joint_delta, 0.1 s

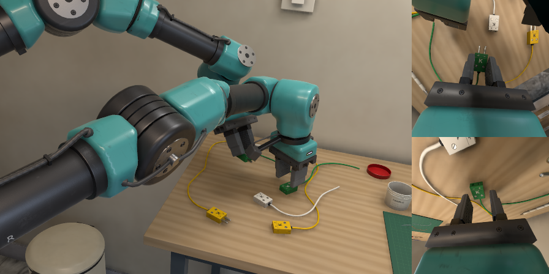R joints -18 84 26 -23 70 -157, 862 -1 39, 13 0 -99, -3 100 0, 36. L joints -6 62 57 19 59 -91, 795 96 77, 4 -60 -80, -100 -6 0, 24. Camera 247 -541 537, 50 73 -46, 84 -54 6

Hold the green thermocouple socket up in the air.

R504496527496478510500 L500500500500500500488
